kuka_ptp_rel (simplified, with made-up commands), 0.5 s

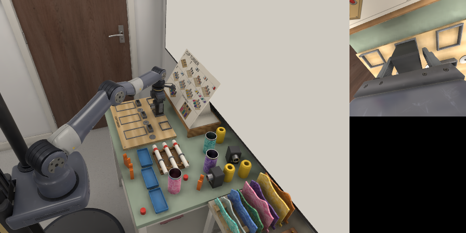R joints -33 78 16 0 86 33, 633 374 73, 0 0 -100, 0 -100 0, 78. Torso joints 538. Base. Camera 258 -722 977, 31 70 -65, 93 -37 5

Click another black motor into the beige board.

PTP_REL {A1 0.48, A2 -4.25, A3 -2.23, A4 -0.11, A5 6.01, A6 -0.24}
